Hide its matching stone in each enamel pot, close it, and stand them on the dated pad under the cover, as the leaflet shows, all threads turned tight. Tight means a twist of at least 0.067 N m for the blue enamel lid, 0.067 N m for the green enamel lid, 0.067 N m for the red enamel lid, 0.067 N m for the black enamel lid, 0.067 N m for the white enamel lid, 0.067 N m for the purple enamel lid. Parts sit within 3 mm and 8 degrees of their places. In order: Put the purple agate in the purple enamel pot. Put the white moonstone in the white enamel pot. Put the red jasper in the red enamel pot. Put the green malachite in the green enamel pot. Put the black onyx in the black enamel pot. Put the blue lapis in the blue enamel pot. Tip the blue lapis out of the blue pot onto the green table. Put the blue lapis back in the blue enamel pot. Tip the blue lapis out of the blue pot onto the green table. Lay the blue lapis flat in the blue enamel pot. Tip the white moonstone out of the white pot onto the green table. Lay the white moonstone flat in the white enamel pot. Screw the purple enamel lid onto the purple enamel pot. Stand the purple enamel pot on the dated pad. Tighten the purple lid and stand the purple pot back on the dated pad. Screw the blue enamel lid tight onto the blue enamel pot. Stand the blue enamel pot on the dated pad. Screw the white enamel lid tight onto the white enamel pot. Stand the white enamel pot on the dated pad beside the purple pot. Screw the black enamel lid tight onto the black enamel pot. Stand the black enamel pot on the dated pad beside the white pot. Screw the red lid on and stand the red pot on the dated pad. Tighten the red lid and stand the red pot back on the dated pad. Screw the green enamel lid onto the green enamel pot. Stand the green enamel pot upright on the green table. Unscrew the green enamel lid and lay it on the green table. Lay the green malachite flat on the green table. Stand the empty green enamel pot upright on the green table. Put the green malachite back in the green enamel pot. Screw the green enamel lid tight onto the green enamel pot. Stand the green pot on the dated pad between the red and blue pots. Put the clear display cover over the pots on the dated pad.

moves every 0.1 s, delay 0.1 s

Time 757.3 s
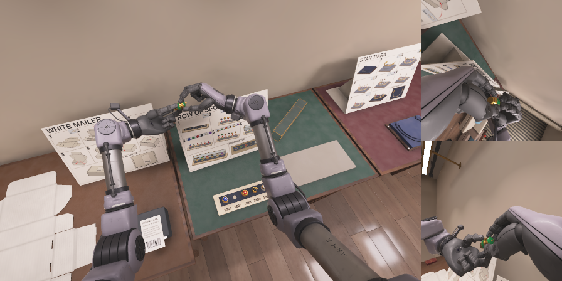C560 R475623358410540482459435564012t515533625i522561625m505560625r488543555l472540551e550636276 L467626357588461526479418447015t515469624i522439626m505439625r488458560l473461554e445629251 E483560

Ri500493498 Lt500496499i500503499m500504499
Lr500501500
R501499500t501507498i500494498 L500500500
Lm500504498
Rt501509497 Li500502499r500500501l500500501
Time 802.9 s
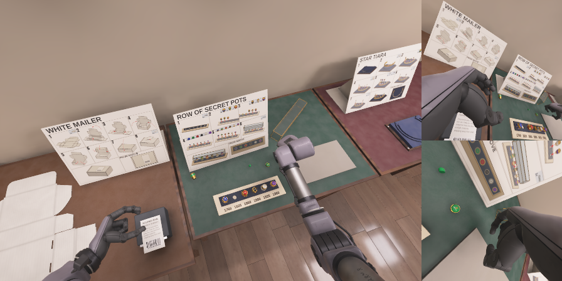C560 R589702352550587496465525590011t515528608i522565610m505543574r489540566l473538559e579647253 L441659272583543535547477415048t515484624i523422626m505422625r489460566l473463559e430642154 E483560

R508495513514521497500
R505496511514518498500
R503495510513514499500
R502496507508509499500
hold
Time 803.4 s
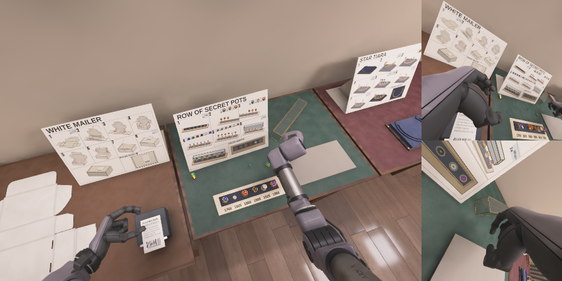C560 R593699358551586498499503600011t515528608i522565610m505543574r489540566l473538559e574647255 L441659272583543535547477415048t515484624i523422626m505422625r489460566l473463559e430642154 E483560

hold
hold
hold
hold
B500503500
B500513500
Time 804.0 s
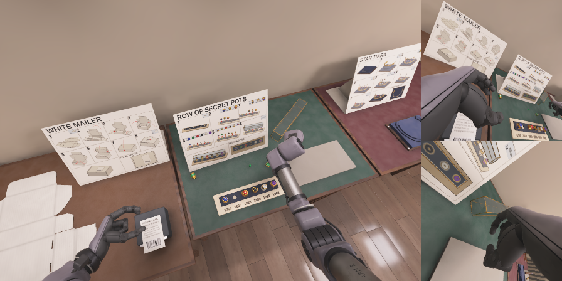C560 R593698359552586498502500600011t515528608i522565610m505543574r489540566l473538559e573647255 L441659272583543535547477415048t515484624i523422626m505422625r489460566l473463559e430642154 E483560

B500527500
B500542500
B500553500
B500560500
B500564500
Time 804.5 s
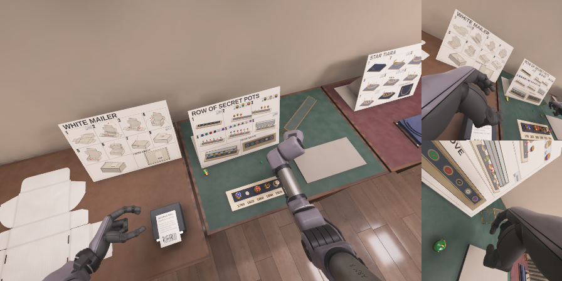C560 R593702353552586498503501600011t515528608i522565610m505543574r489540566l473538559e575651250 L440663267584543534547477415048t515484624i523422626m505422625r489460566l473463559e431646150 E483560

B499563501
B499559501
B500550500
B500539500
B500526500
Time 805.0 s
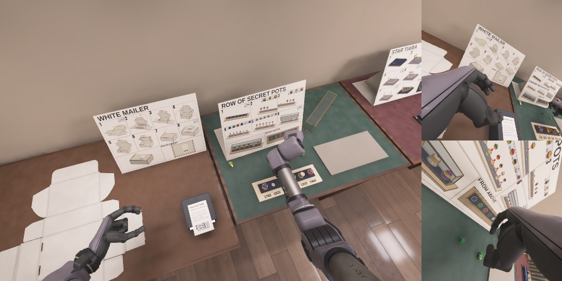C560 R593701357552586498502501600011t515528608i522565610m505543574r489540566l473538559e576649254 L441661270583543535548477415048t515484624i523422626m505422625r489460566l473463559e433645152 E483560

hold
hold
hold
hold
hold
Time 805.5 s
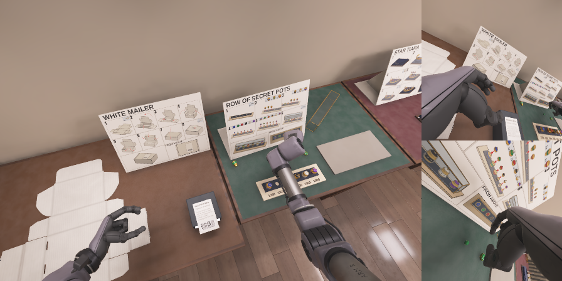C560 R596701358552585498503500600011t515528608i522565610m505543574r489540566l473538559e575650254 L444662272583543535547477415048t515484624i523422626m505422625r489460566l473463559e432645153 E483560

hold
hold
R500504500
R500509499
R500512499
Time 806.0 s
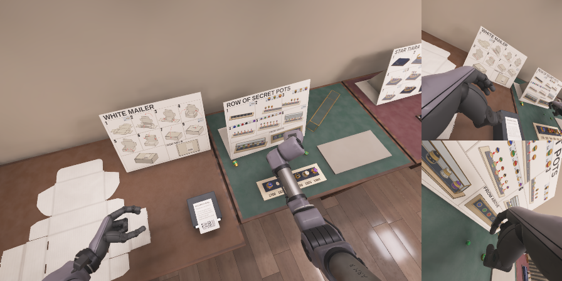C560 R596702358552586498503501600011t515528608i522565610m505543574r489540566l473538559e575650254 L444662272583543535547477415048t515484624i523422626m505422625r489460566l473463559e432645153 E483560

R500511499
R499511500
R499511500
R500511500
R500511499
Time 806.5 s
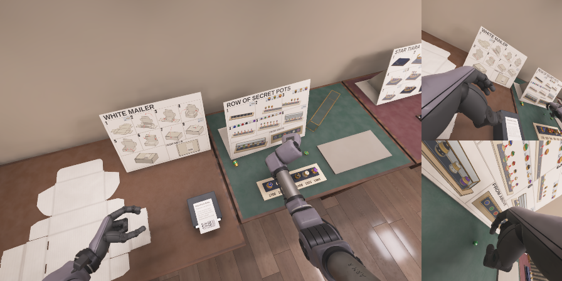C560 R596708357552586498503501600011t515528608i522565610m505543574r489540566l473538559e574650255 L444662272583543535547477415048t515484624i523422626m505422625r489460566l473463559e432645153 E483560

R500510500501501501500
R499510499
R500506500
R500503500
hold
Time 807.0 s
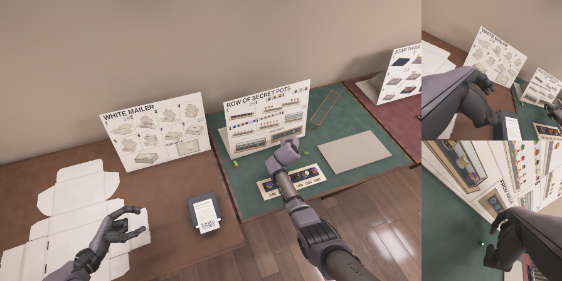C560 R596712357551586498503500600011t515528608i522565610m505543574r489540566l473538559e573649256 L444662272583543535547477415048t515484624i523422626m505422625r489460566l473463559e432645153 E483560

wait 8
R501500500
hold
R501500500
hold
hold
R502504501
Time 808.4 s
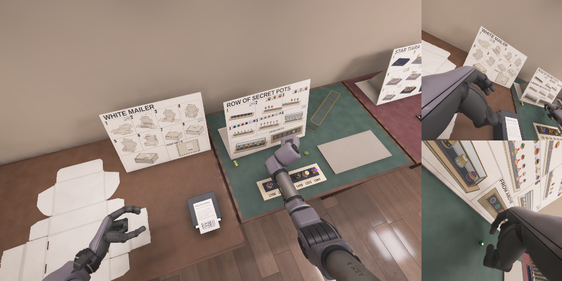C560 R596713357551586498503500600011t515528608i522565610m505543574r489540566l473538559e573649256 L444662272583543535547477415048t515484624i523422626m505422625r489460566l473463559e432645153 E483560

R503509501500499499500
R505512501
R504512500
R505511500
R504509500
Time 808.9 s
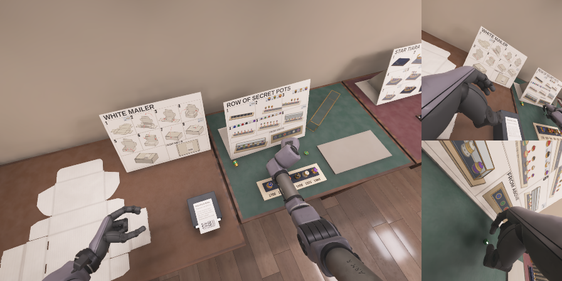C560 R598717358552585499503500600011t515528608i522565610m505543574r489540566l473538559e573649258 L444662272583543535547477415048t515484624i523422626m505422625r489460566l473463559e432645153 E483560

R503507500
R502505500
hold
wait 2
Rt500504500i500496500
Rt500505500i500495500
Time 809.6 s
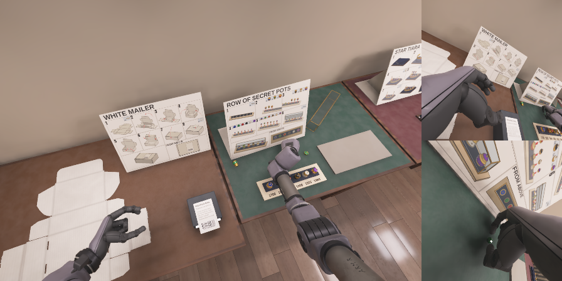C560 R599720358552586499503500600011t515528608i522565610m505543574r489540566l473538559e573648259 L444662272583543535547477415048t515484624i523422626m505422625r489460566l473463559e432645153 E483560

Ri500495500
Rt500503500i500495500
Ri500495500
Rt500502500i500495500
Rt500503500i500495500
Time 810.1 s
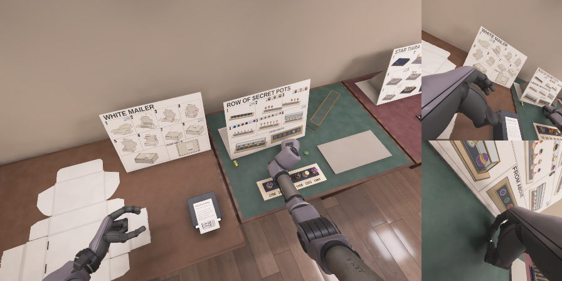C560 R599720358552586499503500600002t516533608i522557610m505543574r489540566l473538559e573648259 L444662272583543535547477415048t515484624i523422626m505422625r489460566l473463559e432645153 E483560

Rt500499500i500499499
Rt501502499i500498498m500500498r500500499l500500499
Rt501503498i500498498m500500497r500500497l500500497
Rt501504498i500497499m500500497
Rm500500497r500500497l500500498
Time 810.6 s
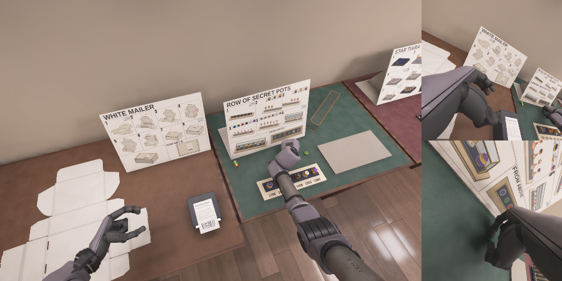C560 R599720358552586499503500600000t515533608i522554609m505544572r489540564l473538558e573648259 L444662272583543535547477415048t515484624i523422626m505422625r489460566l473463559e432645153 E483560

Rm500500497r500500497l500500498
Rm500500497
Rm500500497r500501498l500501498
R500499500
R500495500
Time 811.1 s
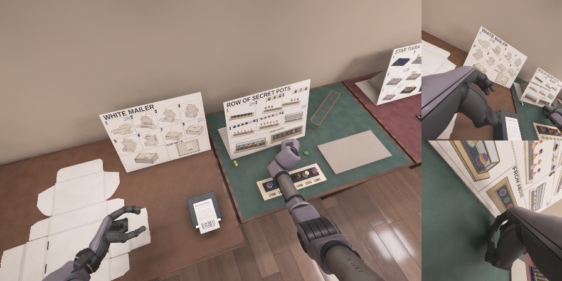C560 R599720358552586499503500600000t515534608i522554609m505544567r489541560l473538554e573648259 L444662272583543535547477415048t515484624i523422626m505422625r489460566l473463559e432645153 E483560

R500490500
R500485500
R500481501
R500476501
R500481499501501504500
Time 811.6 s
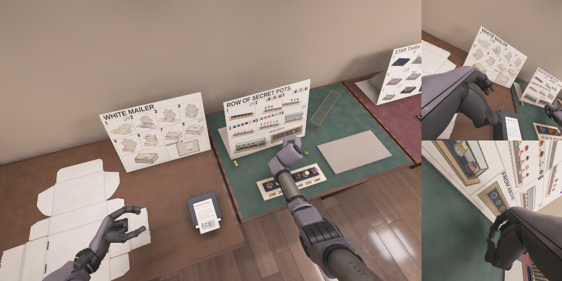C560 R599713358552586499502500600000t515534608i522554610m505544567r488541560l473539554e575649257 L444662272583543535547477415048t515484624i523422626m505422625r489460566l473463559e432645153 E483560

R498496497502503512500
R496507495504505519500
R494511494505506523500
R494511494506507526500
R493509494506508528500
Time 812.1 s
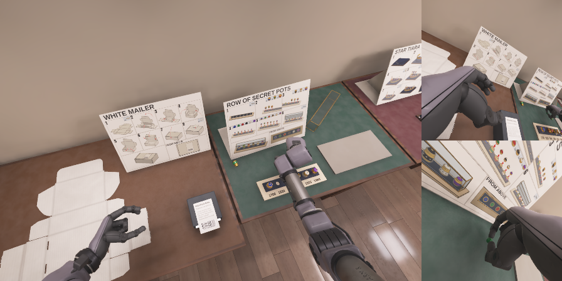C560 R596713356527596502510496599000t515534608i522554610m505544567r488541560l473539554e580649252 L444662272583543535547477415048t515484624i523422626m505422625r489460566l473463559e432645153 E483560

R492507495507509530500
R491506495507510529500
R492505495506511529500
R493503496505510527500r500501499
R495502497505509524500t500503499i500498499r500501500
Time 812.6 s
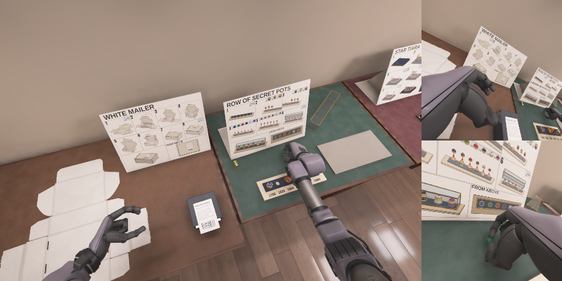C560 R590717354473595514532496595000t515534608i522554610m505544567r488541559l473539554e591648246 L444662272583543535547477415048t515484624i523422626m505422625r489460566l473463559e432645153 E483560

R496501497504509522500m500500501r500500501
R497500497503507516500l500500501
hold
hold
hold
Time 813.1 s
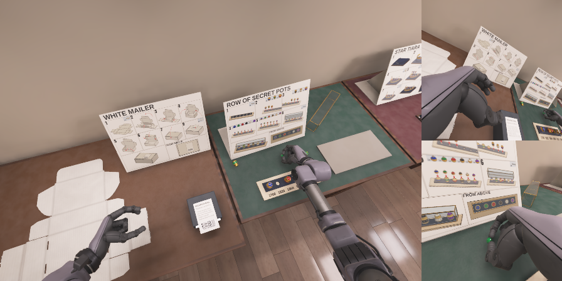C560 R587717353454586521541500591000t515534608i522554610m505544567r488541560l473539555e594648243 L444662272583543535547477415048t515484624i523422626m505422625r489460566l473463559e432645153 E483560

hold
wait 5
R500504500500500501500
R500508500
R500509500
R500507500
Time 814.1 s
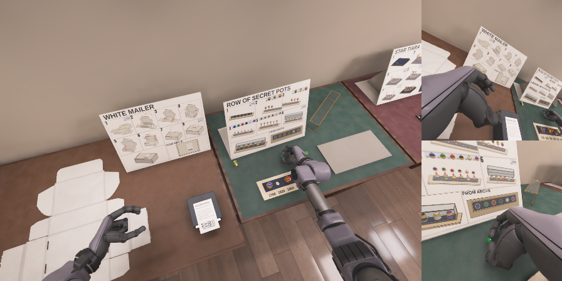C560 R587719353453586521541500591000t515534608i522554610m505544567r488541560l473539555e593648244 L444662272583543535547477415048t515484624i523422626m505422625r489460566l473463559e432645153 E483560

R500506500
R500504500
R500503500
R501502500
hold
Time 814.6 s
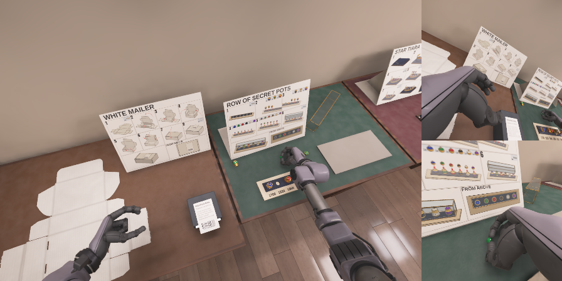C560 R587721353453586521541500591000t515534608i522554610m505544567r488541560l473539555e592648245 L444662272583543535547477415048t515484624i523422626m505422625r489460566l473463559e432645153 E483560

hold
hold
Rt501501499i500499499
Rt501500500i500499500
Rt500499500i500501500
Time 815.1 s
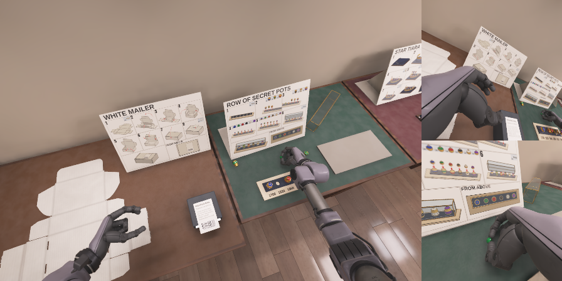C560 R588721353453586521541500591000t515534608i522555610m505544567r488541560l473539555e592648246 L444662272583543535547477415048t515484624i523422626m505422625r489460566l473463559e432645153 E483560

hold
Rt499498500i500502500
Rt500497500i501506500m500500502r500499502l500500502
Rt500494500i501509500m500500504r500499504l500499503
Ri501508500m500500505r500499504l500499503
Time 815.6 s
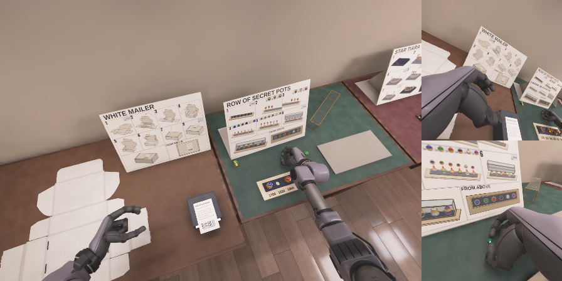C560 R588721353453586521541500591005t515531608i522559610m505543569r489541561l473539556e592648246 L444662272583543535547477415048t515484624i523422626m505422625r489460566l473463559e432645153 E483560

Rt500497500m500500504r500500503l500499502
Rt500500501r500500502l500500502
Rt500501500
Rm500500501
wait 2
R501497499
R502494499
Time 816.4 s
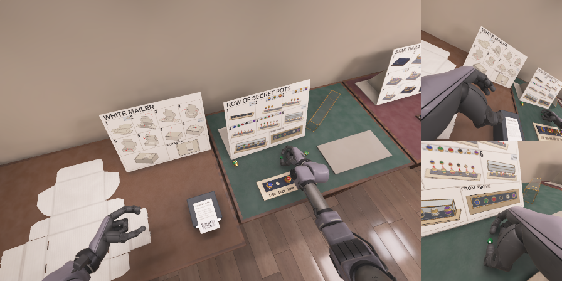C560 R588721353453586521541500591011t515528608i523565610m505543574r489540566l473538560e592648246 L444662272583543535547477415048t515484624i523422626m505422625r489460566l473463559e432645153 E483560

R505487498
R506481497
R507474497
R507470497
R505471498
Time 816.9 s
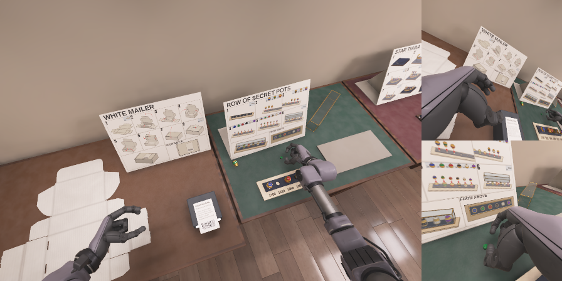C560 R590712352454586521541500591011t515528608i523565610m505543574r489540566l473538560e598647241 L444662272583543535547477415048t515484624i523422626m505422625r489460566l473463559e432645153 E483560

R503476498
R501486499
hold
hold
hold
hold
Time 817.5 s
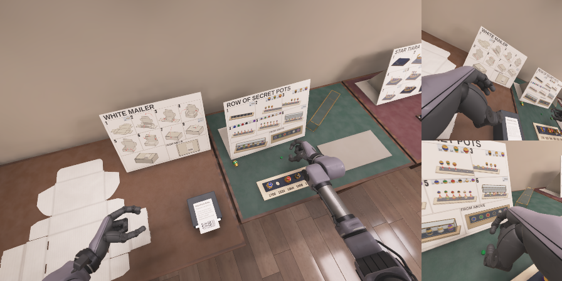C560 R591704351453586521541500591011t515528608i523565610m505543574r489540566l473538560e604644238 L444662272583543535547477415048t515484624i523422626m505422625r489460566l473463559e432645153 E483560

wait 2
R496504498499493495500t500496500i500503500
R491508496498487491500t500495500i500504500
R486510494497482488500
R484511493497480487500
R483511493497477486500
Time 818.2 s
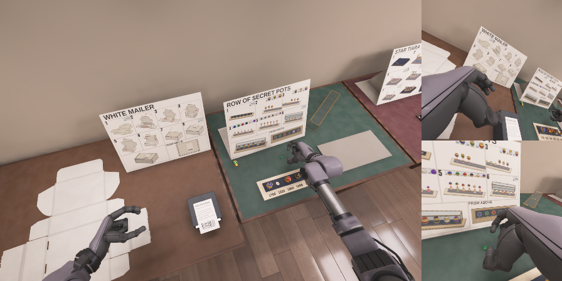C560 R589706349460591513527498596017t515524608i523569610m505543574r489540566l473538560e603645240 L444662272583543535547477415048t515484624i523422626m505422625r489460566l473463559e432645153 E483560

R482511493498476487500
R480510493499474487500
R478509492499472487500
R477508492500470488500
R475507493501469489500
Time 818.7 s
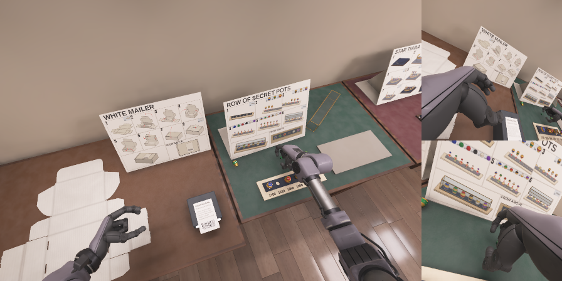C560 R580712345482598497483500599018t515523608i523569610m505543574r489540566l473538560e596647243 L444662272583543535547477415048t515484624i523422626m505422625r489460566l473463559e432645153 E483560

R475506494503467490500
R474505495504467491500
R473504496505466492500
R471503496506466493500
R471502497507466495500
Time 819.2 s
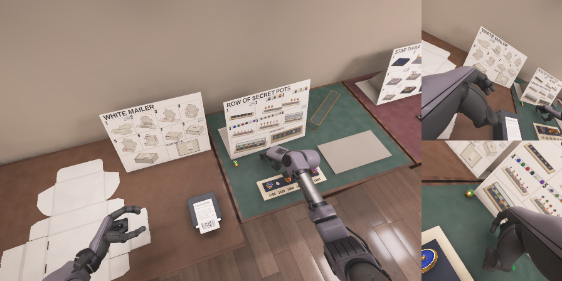C560 R567715342501600498432502574018t515523608i523569610m505543574r489540566l473538560e588649248 L444662272583543535547477415048t515484624i523422626m505422625r489460566l473463559e432645153 E483560

R471501498508466496500
R472499499509467497500
R470498500511468498500
R471498500511470500500
R471497500512470501500
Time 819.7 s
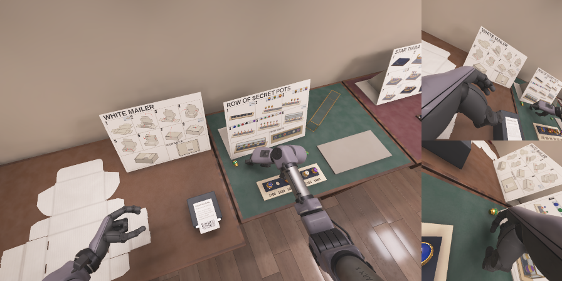C560 R553716341505599516403501524018t515523608i523569610m505543574r489540566l473538560e579650252 L444662272583543535547477415048t515484624i523422626m505422625r489460566l473463559e432645153 E483560

R473496501512472501500
R474495501512474502500
R475495501511476502500
R476495501511478503500
R478495500511480503500
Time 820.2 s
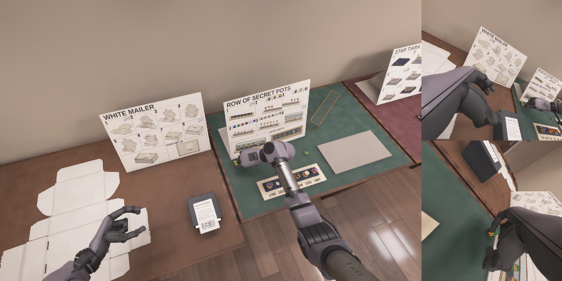C560 R538713342490593536403499475018t515523608i523569610m505543574r489540566l473538560e572649256 L444662272583543535547477415048t515484624i523422626m505422625r489460566l473463559e432645153 E483560

R481494500510483503500
R488496500506489502500
hold
hold
hold
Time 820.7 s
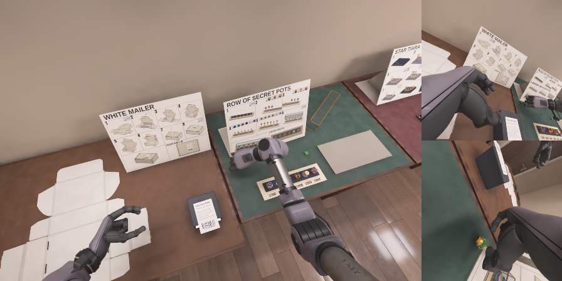C560 R530711343477587544412500452018t515523608i523569610m505543574r489540566l473538560e569649258 L444662272583543535547477415048t515484624i523422626m505422625r489460566l473463559e432645153 E483560

hold
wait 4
R499505501500499500500
R498510502
R497512504500499500500
R497512504500499500500
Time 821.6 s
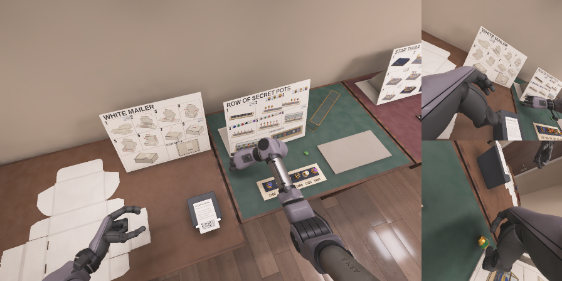C560 R529713343476587544412500452018t515523608i523569610m505543574r489540566l473538560e568648260 L444662272583543535547477415048t515484624i523422626m505422625r489460566l473463559e432645153 E483560

R497512504
R498510503
R498507502
R499505502
hold
